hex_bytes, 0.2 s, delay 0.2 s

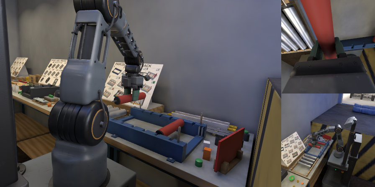R -36 154 784, -1 100 1, 80 1 -60, 37. Base. Camera 299, 1 17 99, 100 -6 0

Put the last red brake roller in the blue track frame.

80787E94C800800800FFF800800800
